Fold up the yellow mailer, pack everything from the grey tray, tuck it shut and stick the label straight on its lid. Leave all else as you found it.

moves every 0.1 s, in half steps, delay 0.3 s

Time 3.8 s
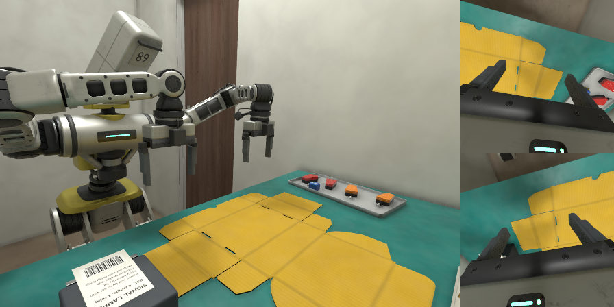C513 R466548385500600500571500571110e404503350 L525549447500600500571500571110e500496515

hold
R500496500 L500498500
R500488500e500488500 L500488500e500488500
R500478500e500476500 L500476500e500476500
R500468500e500466500 L500466500e500464500
R500458500e500460500 L500458500e500460500
R500448500e500454502 L500448500e498454500
R500448500e500454502 L500450500e498456500
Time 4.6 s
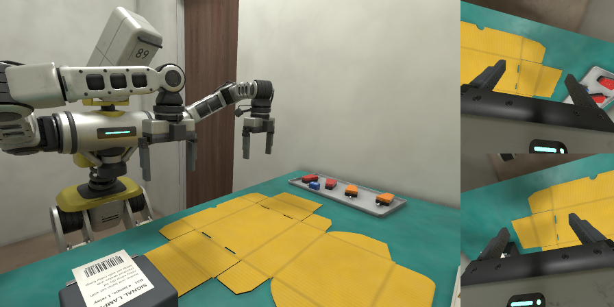C513 R466544385500600500571500571110e404500350 L525545447500600500571500571110e500493515

R500456500e500458500 L500456500e500458500
R500460500e500458500 L500460500e500458500
R500460500e500458500 L500460500e500458500
R500456500e500458500 L500458500e500458500
R500460500e500460500 L500460500e500458500
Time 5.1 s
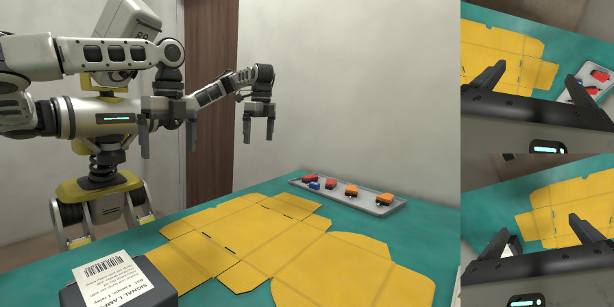C513 R466532385500600500571500571110e404489350 L525533447500600500571500571110e500482515

R500460500e500460500 L500458500e500460500
R500462500e500460500 L500460500e500460500
R500458500e500460500 L500460500e500460500
R500462500e500460500 L500462500e500460500
R500462500e500460500 L500462500e500460500
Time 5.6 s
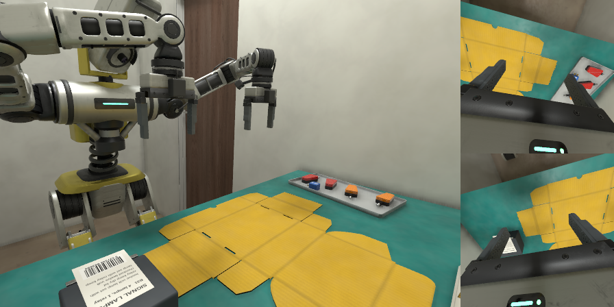C513 R466520385500600500571500571110e404478350 L525521447500600500571500571110e499471515

R500460500e500460500 L500460500e500460500
R500460500e500460500 L500460500e500460500
R500458500e500460500 L500458500e500460500
R500460500e500460500 L500460500e500460500
R500462500e500460500 L500462500e500460500
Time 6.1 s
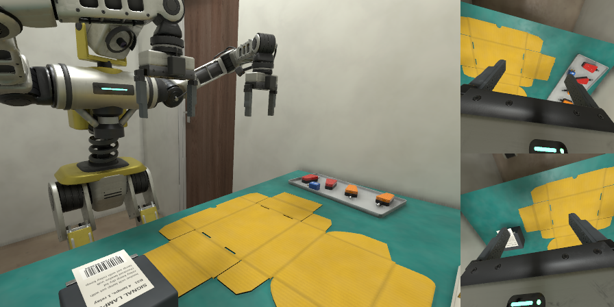C513 R466510385500600500571500571110e404467350 L525511447500600500571500571110e499460515

R500468500e500464498 L500466500e502462500
R500476500e500468496 L500476500e502468502
R500486500 L500488500
hold
hold
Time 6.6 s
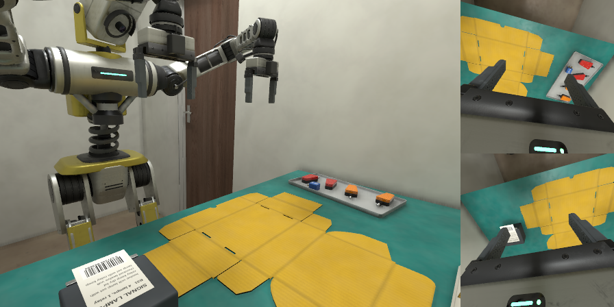C513 R466500385500600500571500571110e404456350 L525501447500600500571500571110e500449515

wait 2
R500500500
B500500502
B500500508
B500500516
B500500525
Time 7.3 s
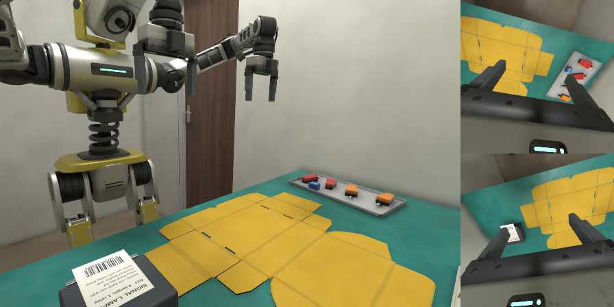C513 R466499385500600500571500571110e404454350 L525500447500600500571500571110e500447515

B500500533
L500500502 B500500540
B500500547
R502500502 L500500502 B500500553
B500500560
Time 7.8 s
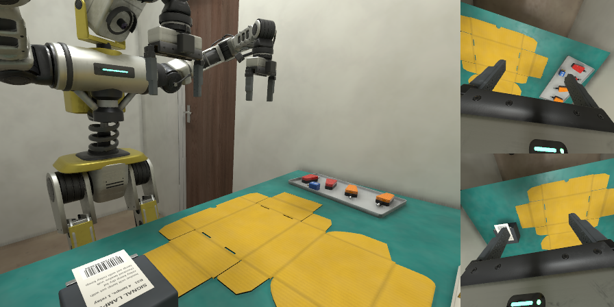C513 R471499390500600500566500575110e411454351 L525500457500600500565500576110e495447522

B500500565
B500500570
B500500574
L500500502 B500500578
B500500581
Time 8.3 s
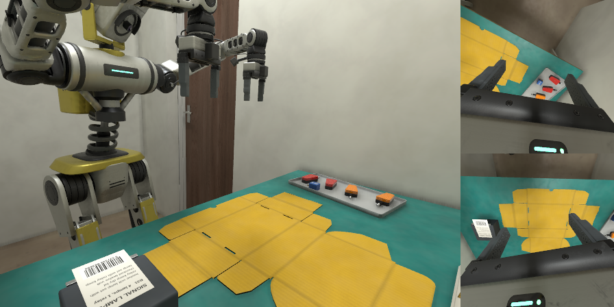C513 R483499408500600500549500587110e432454357 L522500484500600500548500587110e479447542

B500500583
B500500584
B500500584
B500500584
B500500582
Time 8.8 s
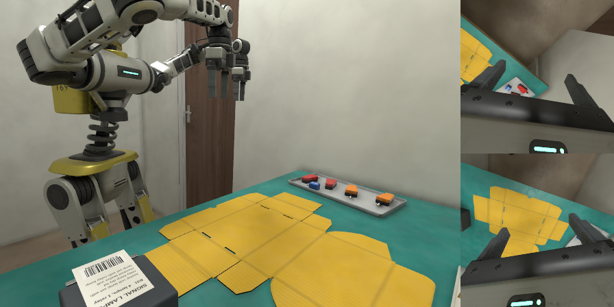C513 R492499436500600500521500598110e458454373 L508500520500600499521500598110e449448564

B500500580
B500500577
B500500574
B500500569
B500500564
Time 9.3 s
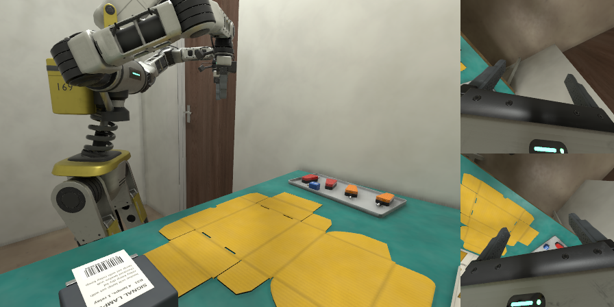C513 R493499467500600500490500600110e480454397 L482500552500600499490501600110e413448576

B500500558
B500500552
L502500498 B500500545
B500500538
B500500530
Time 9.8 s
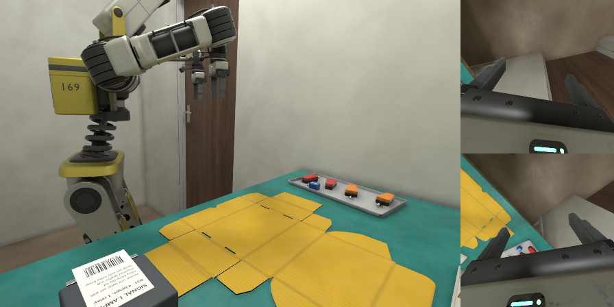C513 R486499492500600500466500594110e492454420 L454500571501600500466501594110e382448577

R500500498 B500500522
B500500514
R502498498 L502498498 B501500507
B508500502
L502500500 B522500500
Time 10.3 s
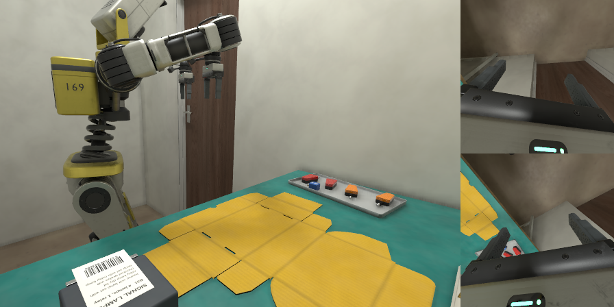C513 R481499504500600500454500589110e495454434 L439500578501600500453501588110e366447574

B538500500
B549500500
R504504502 B552500500
B547500501
B535500501
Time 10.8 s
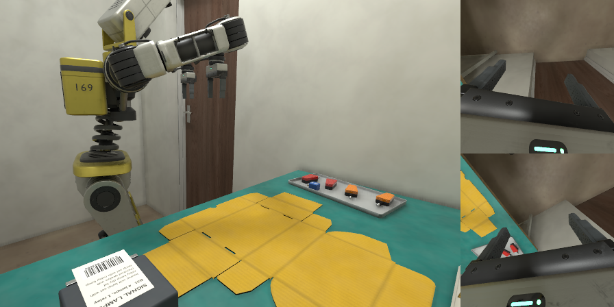C513 R487498508500600500453500588110e503454439 L444500582501600500452500588110e372447578

B519500500
B505500498
B500500492
B501500484
B504500476
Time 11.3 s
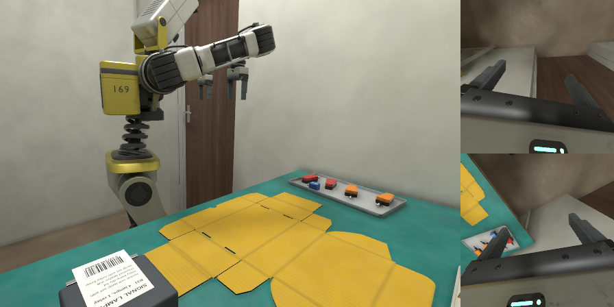C513 R507499519500600500453500588110e522454449 L464500593500600500452500588110e391447588

B506500468
L502500500 B508500460
B510500453
R502500498 B511499447
B512499441
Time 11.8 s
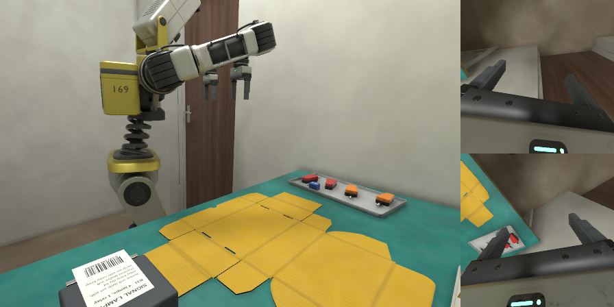C513 R511499513500600500459500591110e521454442 L473500590500600500458500591110e401447590

L500500498 B513499435
B514499430
L502500498 B515499426
B515499422
B515499419
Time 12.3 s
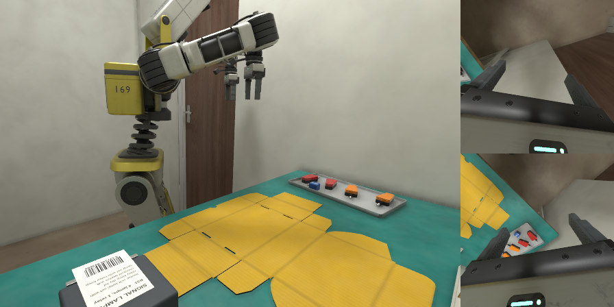C513 R524499495500600500478500598110e520454424 L503500579500600500478500598110e432447594

R500500498 B516499418
B516499417
B517499416
L500500500 B517499416
B516499417
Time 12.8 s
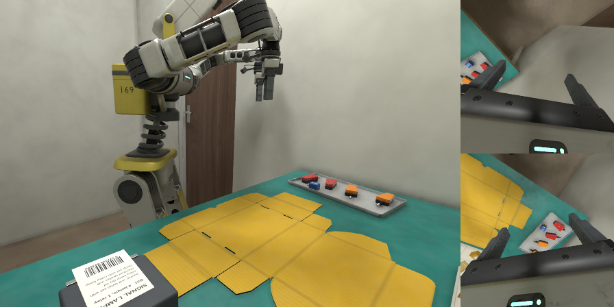C513 R535499467500600500507500600110e510454399 L539500552500600500507500600110e476447587

B515498419
B515498422
B515499425
B514500429
B513499434
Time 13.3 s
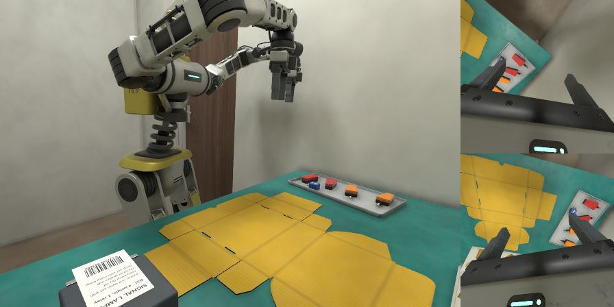C513 R537499434500600500538500593110e493454377 L567500514500600500537500593110e518447567

R500500502 B512499440
B510499446
L500500502 B509500453
B508500460
B507500467
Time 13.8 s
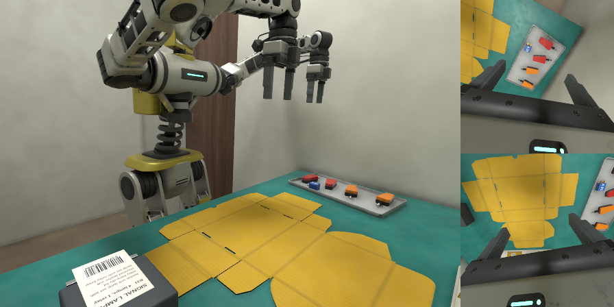C513 R531499407500600500560500580110e474454364 L581500477500600500560500580110e546447540

L500500502 B505500474
B503500483
R500498504 L500500504 B501500491
hold
hold
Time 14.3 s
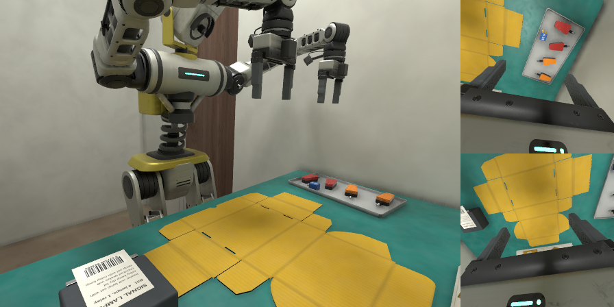C513 R525499393500600500571500571110e462454359 L584500456500600500571500571110e559447524

hold
hold
L500500500
L502504504
L506512516502496500500
L511526532504492500500
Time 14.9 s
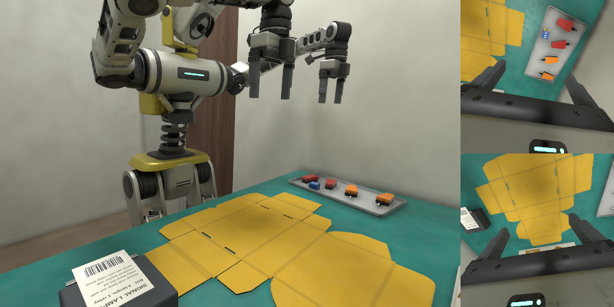C513 R524499393500600500572500570110e461454359 L584500454500600500572500570110e560447522

L515540548508488500500
L516556562510484500500
L510570570510482500500
L502584574512482500500
L494596572514484502500e495568540
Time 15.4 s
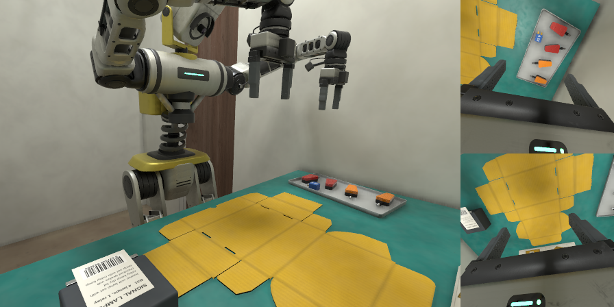C513 R524499393500600500572500569110e461454359 L587507462500600504567497574110e560451526

L480608565512488504500e493580536
L465614551510490506500e491588532
L451616533510494506500e487600526
L438614514508498504500e488604514
L428610492504504504500e486610504
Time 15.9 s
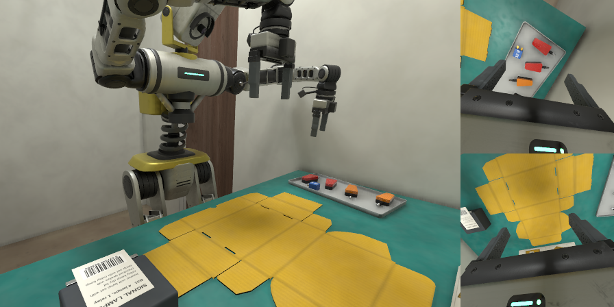C513 R524499393500600500572500569110e461454359 L585532480497599514556490582110e559469538

L419598472498508502500e484608492
L415586454494510500500e483604480
L414568440492512500500
L416552430488514498500
L420538428486514498500
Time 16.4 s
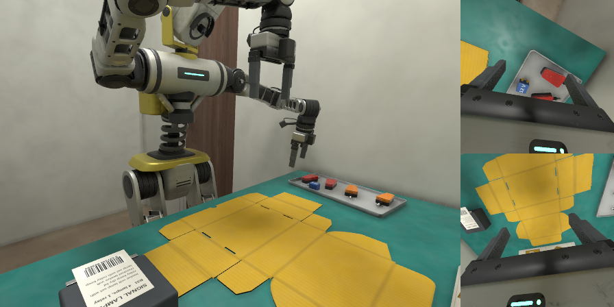C513 R524499393500600500572500569110e461454359 L567561479494598517558489581110e556498540

L426524430484514498500
L434512438484512496500e489550462
L447506447486510496500e493536468
L459502459488508498500
L471500471492506500500
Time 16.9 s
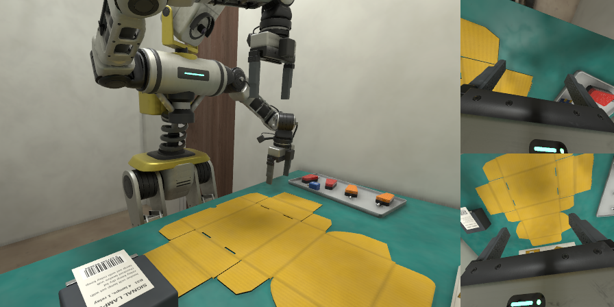C513 R524499393500600500572500569110e461454359 L545572461497600506567497574110e551521531

L486498486
L496498496498500500500
hold
hold
hold
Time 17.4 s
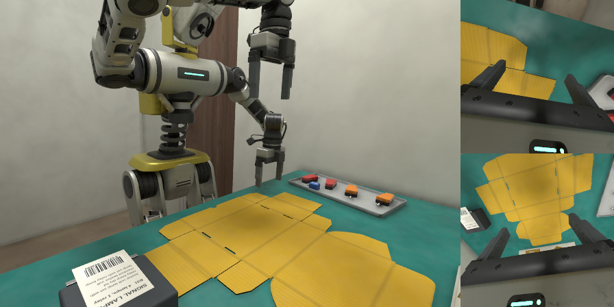C513 R524499393500600500572500569110e461454359 L537572453499600499571501570110e549528524

R500500502502502500500
R502502510508504498500
R503506522516510496500
R505508534526516495500
R505506546538524495500
R508502558548532497500e483530478
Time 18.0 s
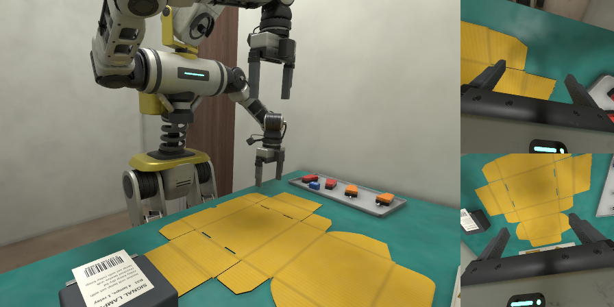C513 R524499393501600502573498568110e461455358 L537572453499600499571502571110e549528525

R508492566558538498500e477534475
R510480570568546502500e477544473
R512462568576552508500e471550471 L500500498
R514444560585558518500
R515426546593562526500
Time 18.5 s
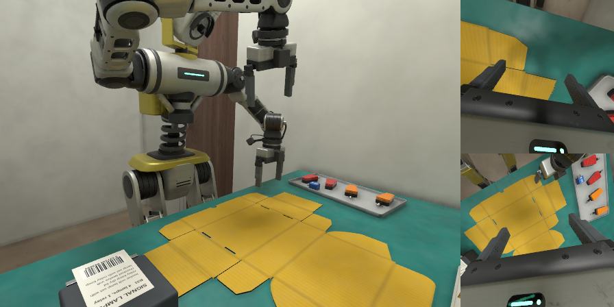C513 R526499407510592537586474543110e458462354 L537572453499600499571502571110e549528525

R521414521601564535500
R524404493607562543500 L500500500
R527404465613560551500
R528410433618556557500
R527424403622552561500
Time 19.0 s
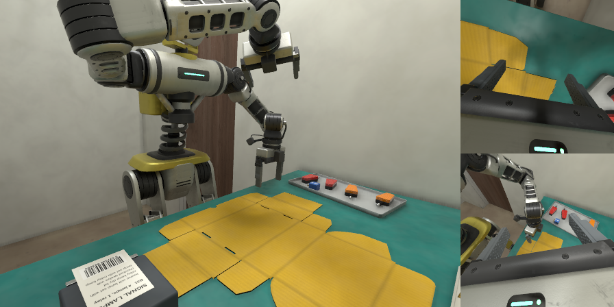C513 R530483420532545583595486470110e448477346 L537572453499600499571502571110e549529524

R525446379624546563500
R520474363624542561500
R514502354624538557500
R504528352621536553500
R492552358615532549500
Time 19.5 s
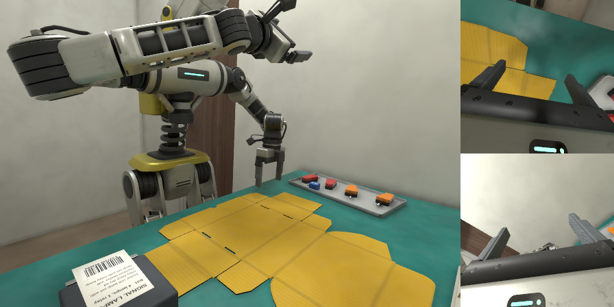C513 R537462400570481569555575465110e432492342 L537572453499600499571502571110e549528524

R483570372609532545500e442530512
R475582389601532539500e444522511
R467586405591530534500e448516511
R462588423581528530500e454512511
R460582439571528526500e460506509
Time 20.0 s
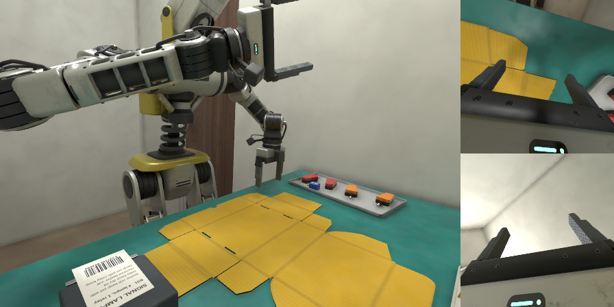C513 R537471363597477512514584553110e415503344 L537572453499600499571502571110e549528524

R463574455559524522500
R467562467546520517500
R473548479534516513500
R482532486522512509500
R490518492512506506500
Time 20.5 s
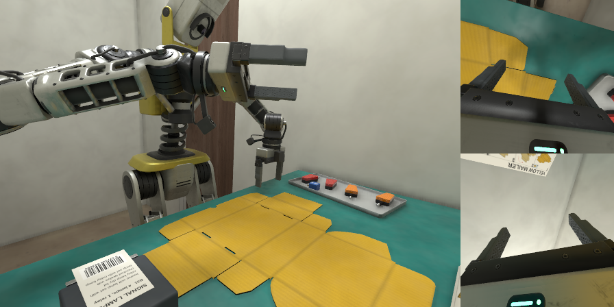C513 R527493343598506479518532593110e403506347 L537572453499600499571502571110e549529524

hold
hold
hold
hold
R468544515513504522500 L500500500500502500460
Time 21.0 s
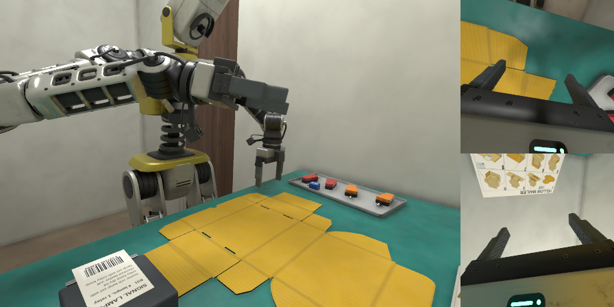C513 R522501340595518473525515596110e400506348 L537572453499600499571502571110e549529524

R437590532525508543500 L500500500500502500460
R421606540529510551500 L498500502500500500460
R421606542531510553460 L500500502500500500460
R419604544533510551460 L500500500500500500460
R417602546533512551460 L500500500500500500470
R417602548535514549460
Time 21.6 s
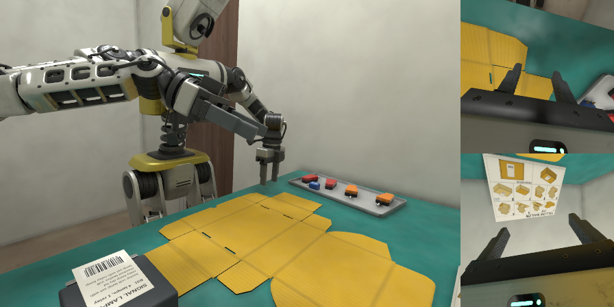C513 R512516345586544473527507596110e394502349 L537572453499600499571502570055e549529524

R417600550535516547460
R417600550535518547465
R417596550531522547500
R413590552527526545500e504514504
R411584554521530545500
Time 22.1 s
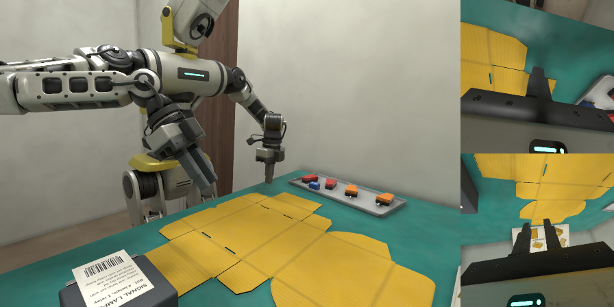C513 R490543358554583485538491592025e390501350 L537572454499600499571502570000e549528525

R407580554515532546500
R413570552511530544500
R445542533507520528500
hold
hold
